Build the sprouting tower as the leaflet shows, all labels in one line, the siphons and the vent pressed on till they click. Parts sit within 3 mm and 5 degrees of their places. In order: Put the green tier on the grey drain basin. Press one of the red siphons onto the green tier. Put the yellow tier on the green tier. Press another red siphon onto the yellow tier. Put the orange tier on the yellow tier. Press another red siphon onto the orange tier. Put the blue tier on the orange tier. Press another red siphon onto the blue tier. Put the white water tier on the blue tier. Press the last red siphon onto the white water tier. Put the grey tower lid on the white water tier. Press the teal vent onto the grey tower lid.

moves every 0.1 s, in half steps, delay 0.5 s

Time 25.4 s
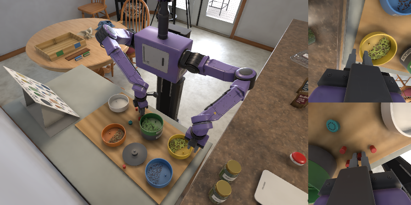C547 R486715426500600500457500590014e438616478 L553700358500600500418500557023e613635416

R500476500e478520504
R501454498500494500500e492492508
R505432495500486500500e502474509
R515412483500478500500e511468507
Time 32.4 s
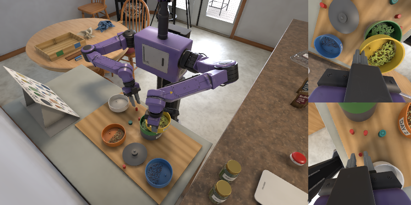C547 R478704433526592469423500436026e399659504 L506682373500600500526500597003e582617406

L490500508
L477502517500498500500
L464506527
L458512532500498500500
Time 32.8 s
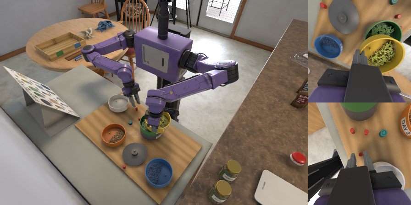C547 R478705433526592470424500435026e399659504 L506682373500600500526500597003e582617406

L466518526500498500500
L479522515
L492522506
L498520501
L499518502
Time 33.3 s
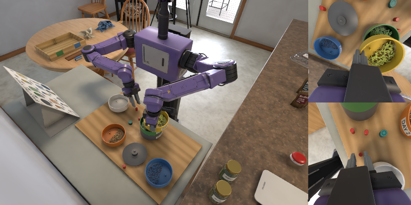C547 R477705433526592470424500435026e399659504 L500683377500600500525500597003e578616406

L499514502
L499510502
L500504500
hold
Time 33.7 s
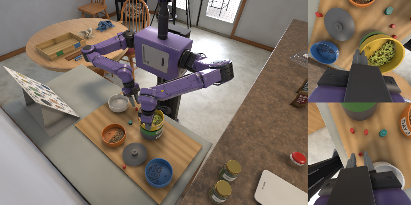C547 R477705433526592470424500435026e399659504 L498687379500600499524501597003e576616405

hold
L500500500500500500522
hold
hold
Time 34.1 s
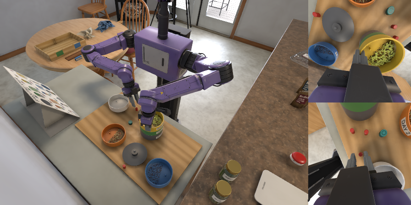C547 R477705433526592470424500435026e399659504 L498690379500600500524500597003e576617405

hold
L500492500
L500476500
L497460497500498500500e501490502
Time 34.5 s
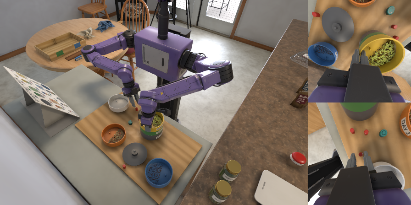C547 R477705433526592470424500435026e399659504 L498690379500600500524500597025e576617405

L492450492500494500500
L483458477499484502500
L472478459501472504500
L459504443500458508500
L450526433501444511500
